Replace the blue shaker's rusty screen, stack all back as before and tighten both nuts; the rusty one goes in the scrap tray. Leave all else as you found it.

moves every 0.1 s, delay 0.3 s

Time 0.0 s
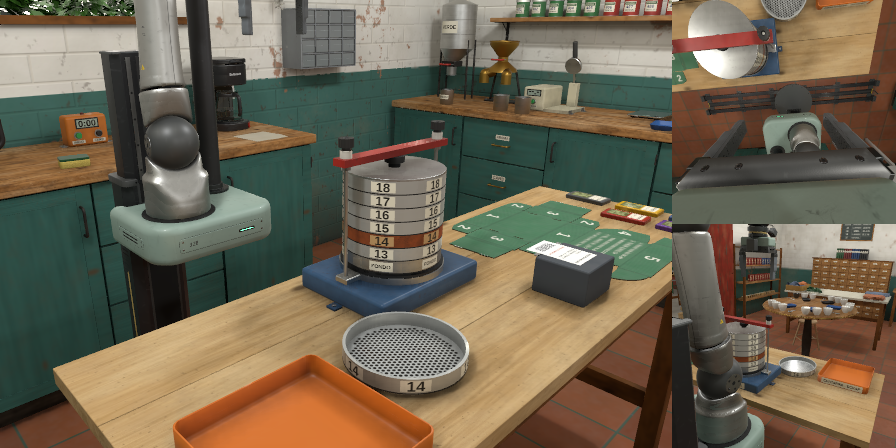C520 R469505515500600500427500432110e400468570

hold
B500504504
B500515513
B500530524
B501544534
B502553542
B503557546
B506556546
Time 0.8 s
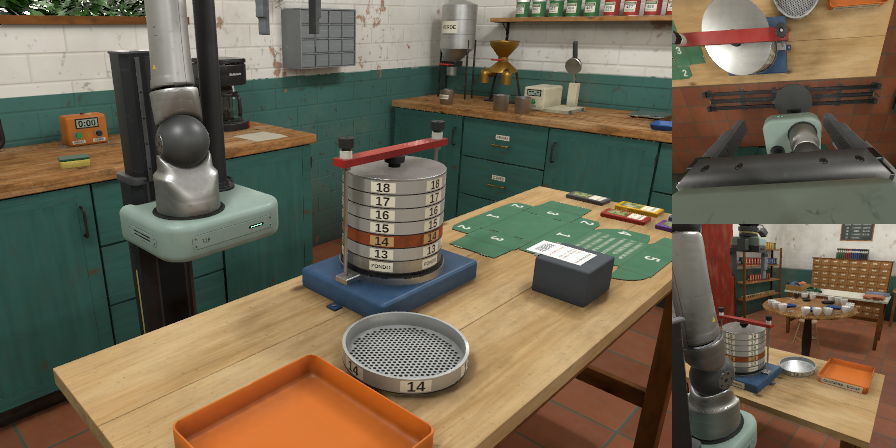C520 R477505525500600500430500428110e404468574

B507551542
B507542535
B506529524
B503514512
hold
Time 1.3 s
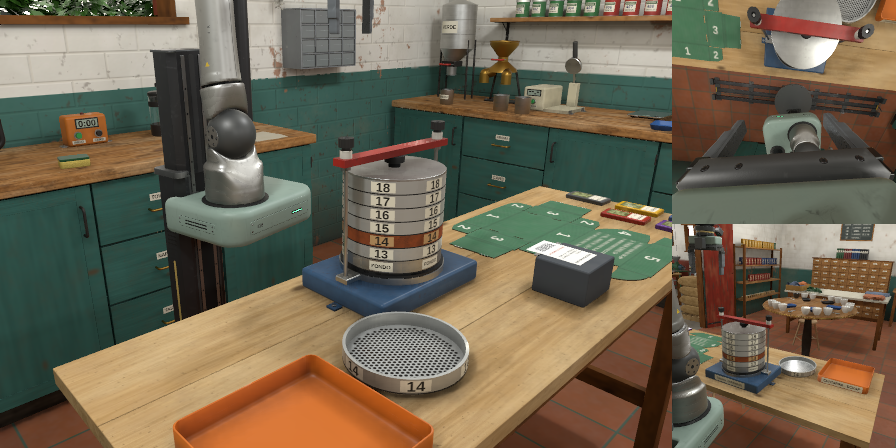C520 R506505558500600500443500418110e425468595

hold
hold
hold
hold
R504503497500504500500
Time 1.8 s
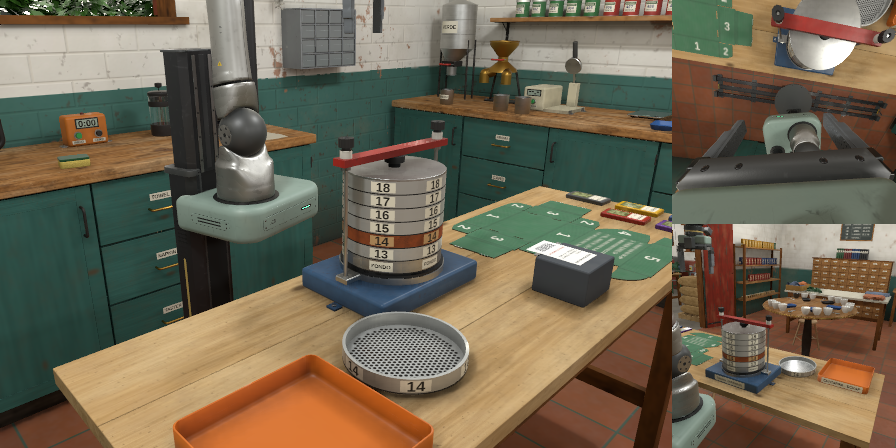C520 R511505564500600500446500416110e431468600

R509507494500510500460
R517514489500519500460
R524519484500528500460
R531524480500535500476
R534528477500540500500
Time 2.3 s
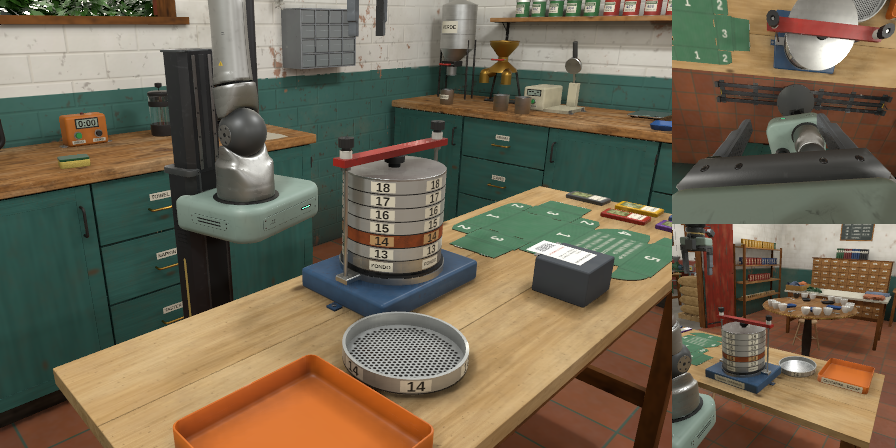C520 R514507563500600500437500422076e432468599

R536529476500541500500
R536529476500541499500
R536531477499542499500
R535530478499541500500
R531529479500536500500
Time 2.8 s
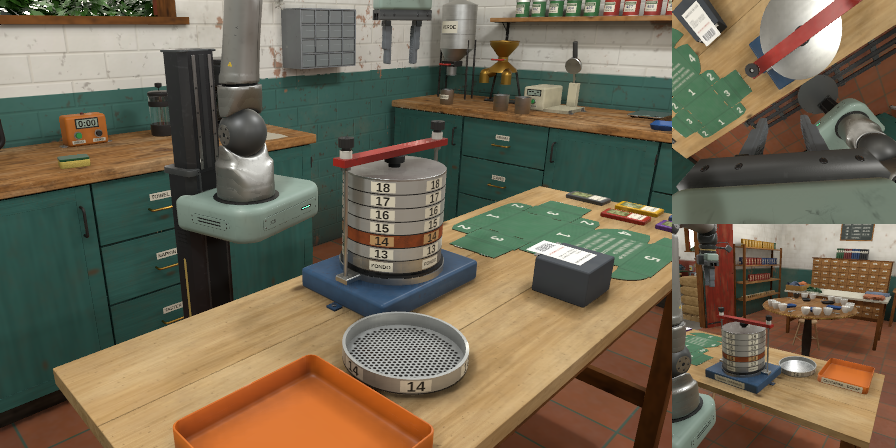C520 R531522551499600500402499482046e446467586

R526526482500530499500
R516520490500519499500
R508514496499509499500
R502507498
R500502500500501500500
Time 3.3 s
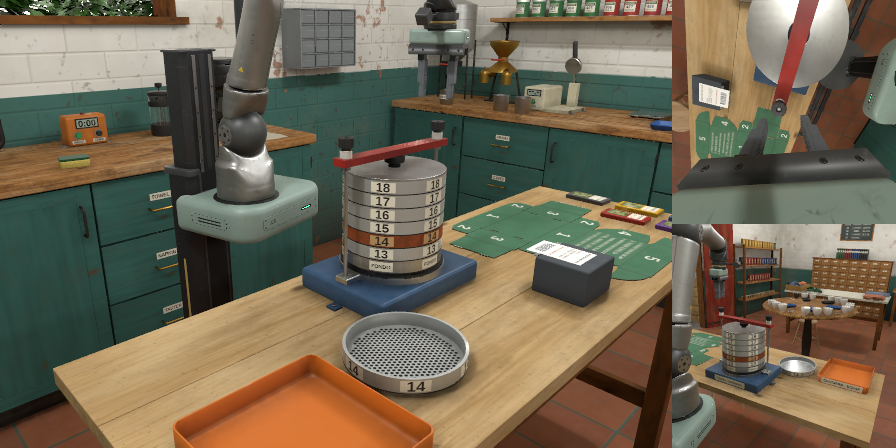C520 R548537540500600501412499547046e462472571

R500500500
hold
R500501500
R500505500
R499511500
R499520500
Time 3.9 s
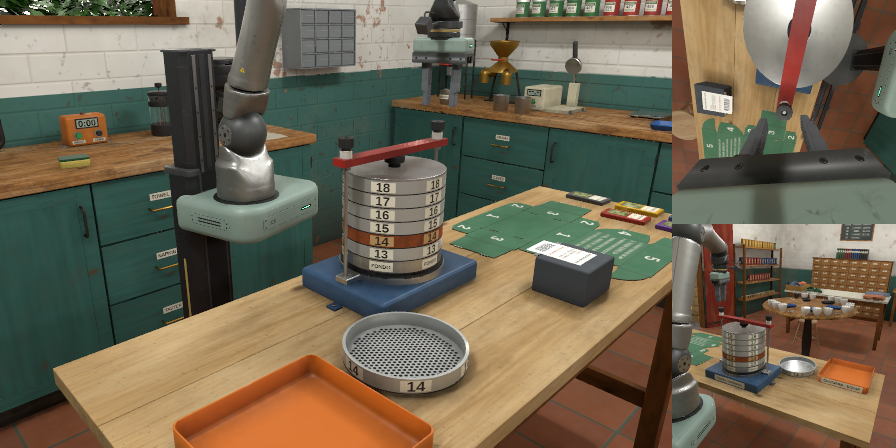C520 R549540539500600500414500551046e464472570

R500526500
R500522500
R500514501
R500507501
R500502500500500500460
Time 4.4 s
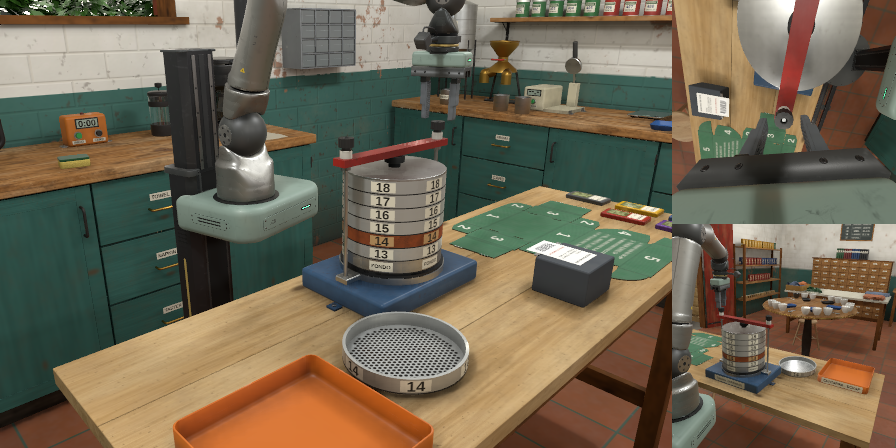C520 R549548539500600500414500551046e465473569

R500500499500500500460
R500500500500500500460
R500500500500500500490
R500500500500496500490
R500500500500477500490
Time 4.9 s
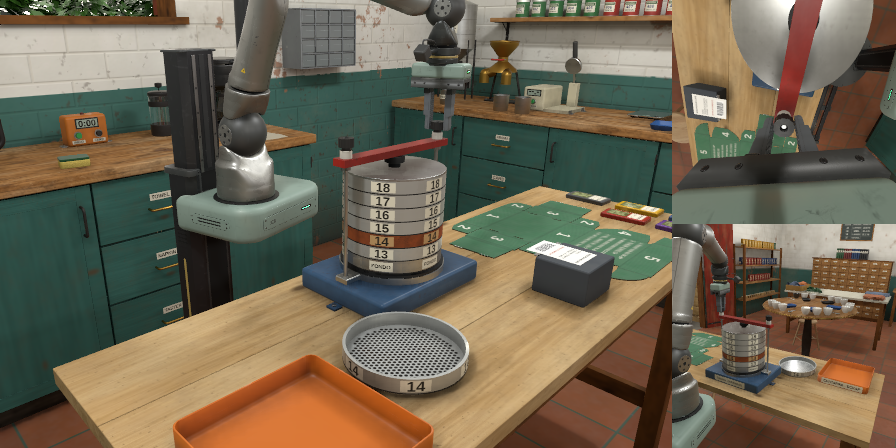C520 R549552539500600500414500551027e466473569

R500500500500457500500
R500500500500448500500
R500500500500446500500
R500500500500446500500e498501492
R500500500500446500500
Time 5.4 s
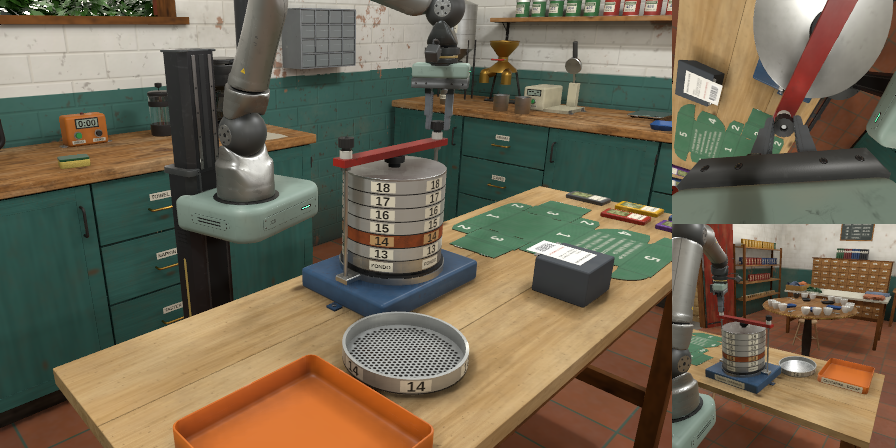C520 R549552539500600500402500520026e466473568

R501500500500446500500
R501500500500446500500
R501500500500446500500
R501500500500446500500
R501500500500446500500
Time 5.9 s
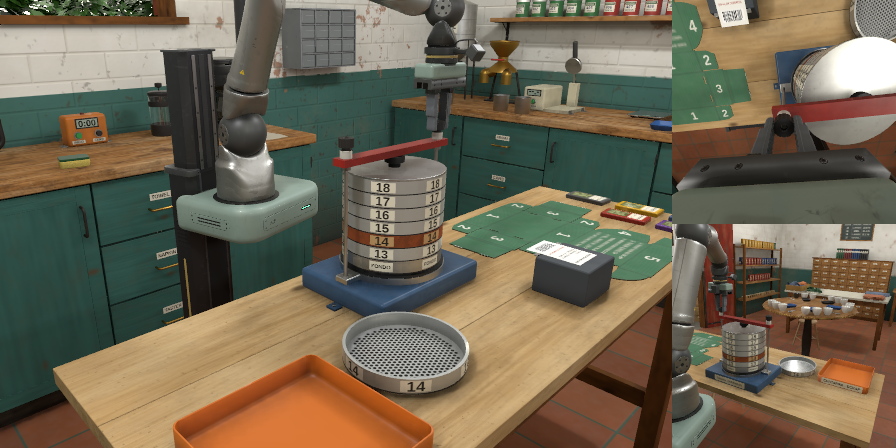C520 R549552539500600500432500426026e464473565

R501500500500446500500e498503489
R501500500500446500500
R501500500500446500500
R501500501500446500500
R501500501500446500500
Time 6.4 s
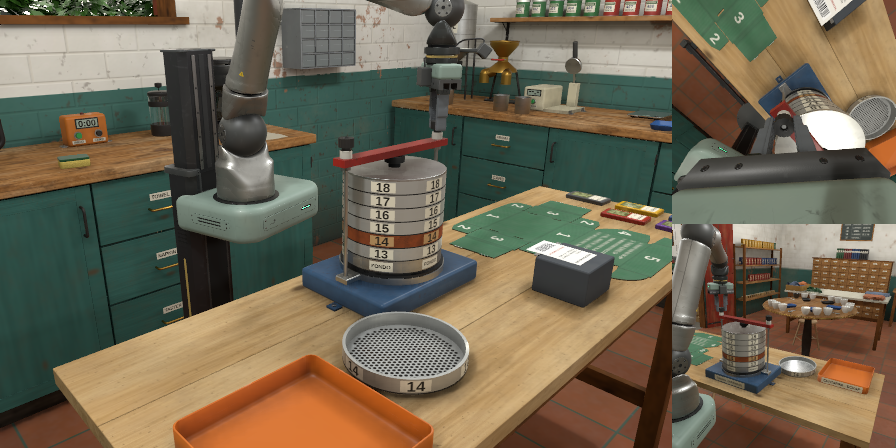C520 R549552539500600500529500404026e463474561

R501500501500446500500e497504485
R501500501500446500500
R500500501500446500500
R500499501500446500500
R500499501500446500500
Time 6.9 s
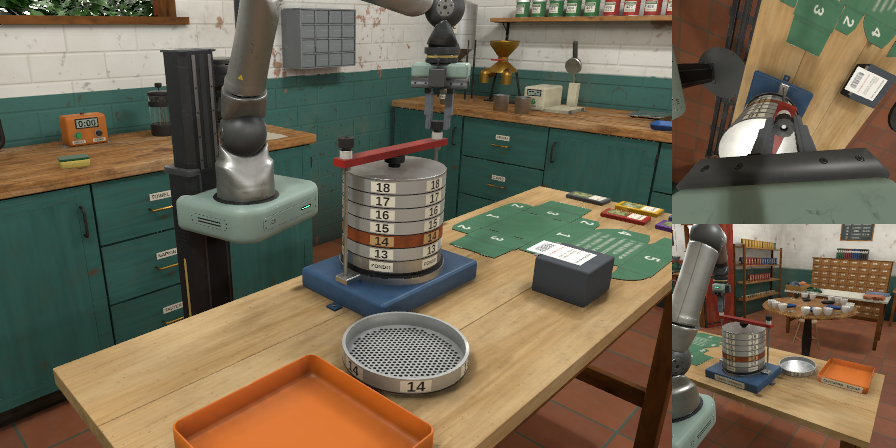C520 R549552539500600500597500475026e461476555

R500499501500450500500
R500499501500469500500
hold
hold
hold
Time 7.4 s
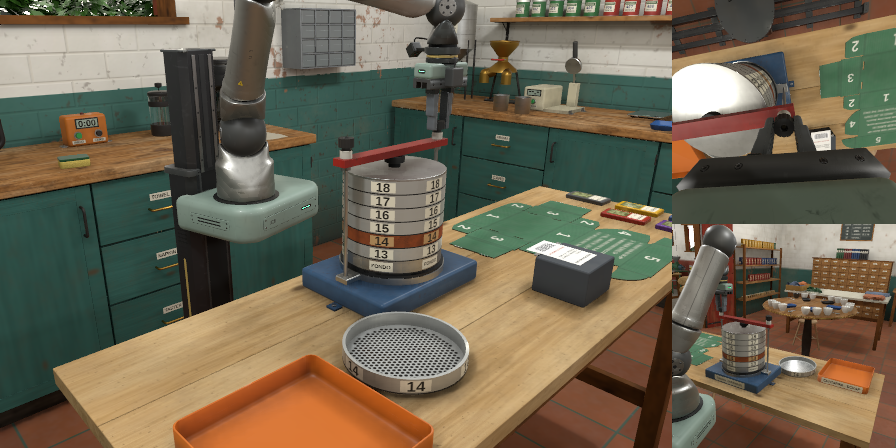C520 R549552539500600500573500568026e460479546

R500499501500503500511
R500499501500510500500
R500500500500530500500e501497508
R500501499500549500500
R500500500500557500500
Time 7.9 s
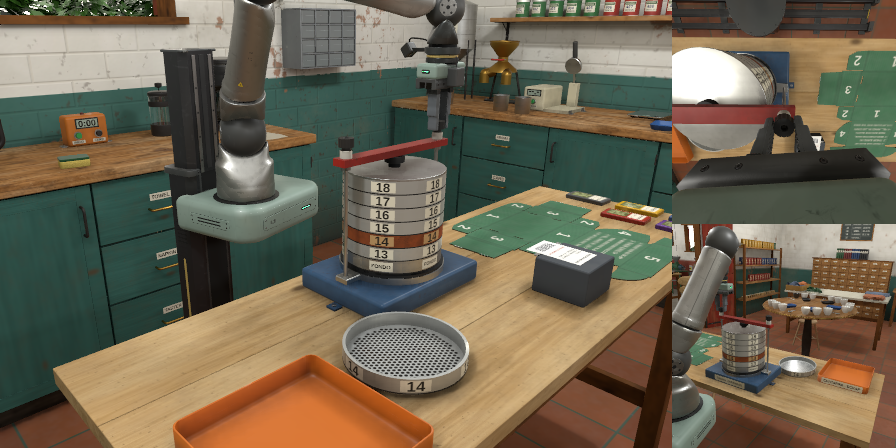C520 R549552539500600500567500574037e460479546

R500499501500559500500
R500500500500559500500
R500501499500558500500
R500500500500559500500
R500500500500559500500
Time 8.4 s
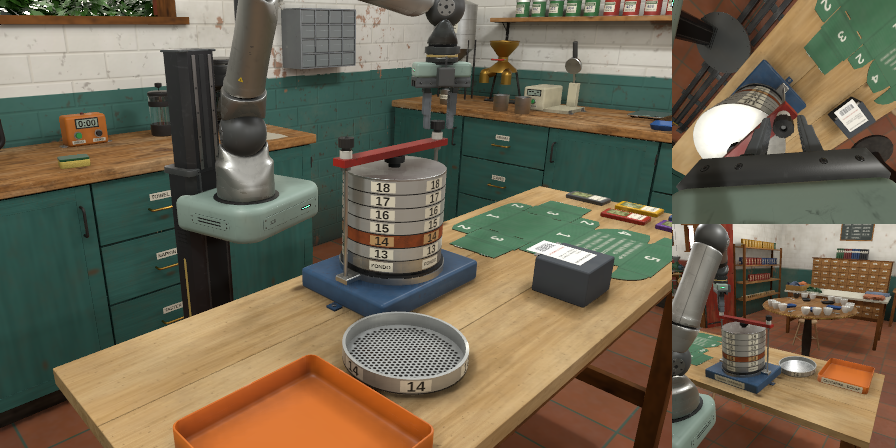C520 R549552539500600500600500497037e461476554

R500500500500558500500
R500500500500558500500e502499506
R500500500500559500500
R499500500500559500500
R500500500500559500500
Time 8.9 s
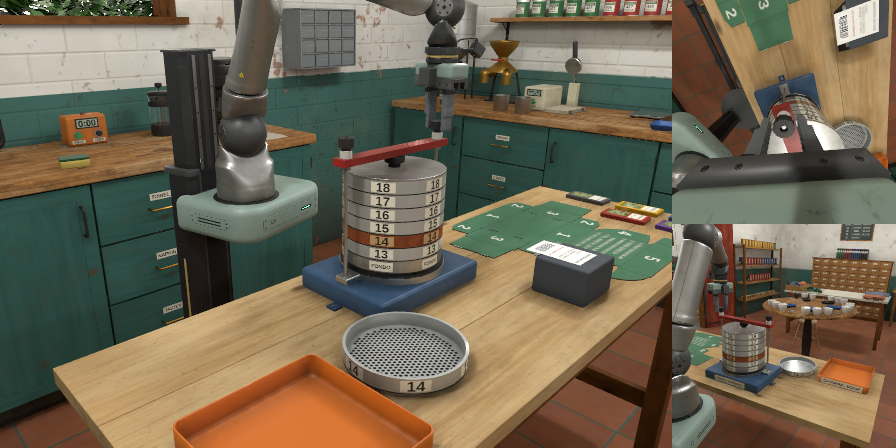C520 R549552539500600500541500409037e463474561

R500500500500558500500
R500500500500558500500
R500500500500559500500
R500500500500559500500
R500500500500559500500
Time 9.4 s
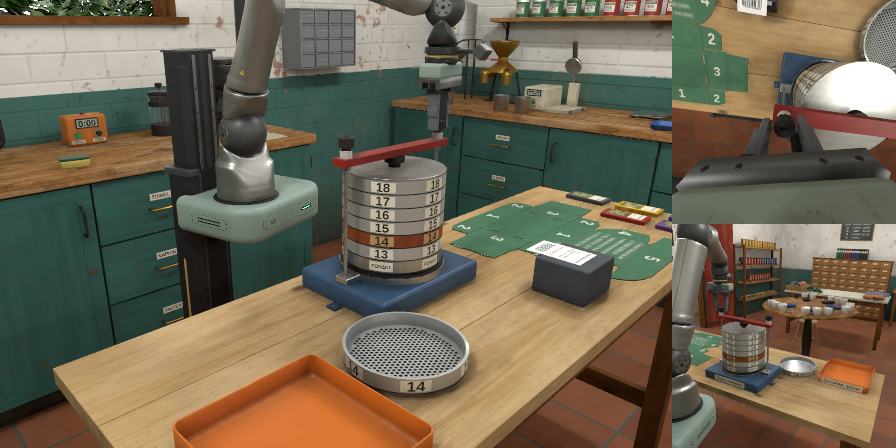C520 R549552539500600500436500423037e464474565

R500500500500559500500
R500500500500558500500
R500500500500558500500
R500500500500559500500e500499501
R500500500500559500500
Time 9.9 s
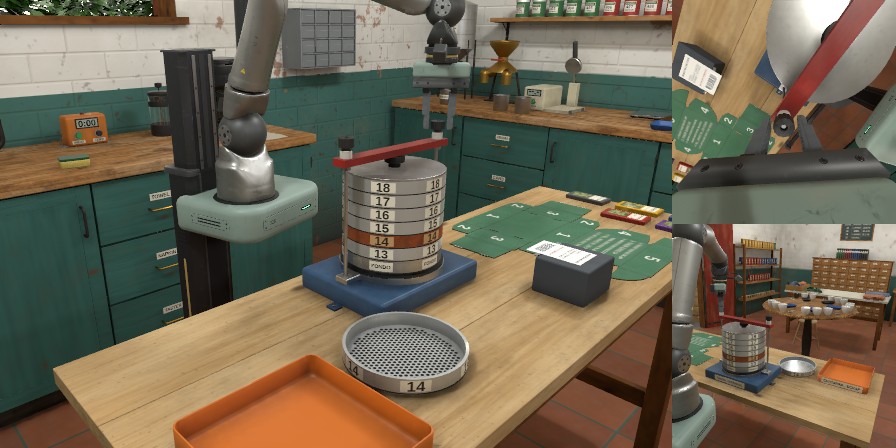C520 R549552539500600500403500525037e466473569

R500500499500555500500
R500500500499537500500
R500500500499518500463
R500500500500506500500
hold
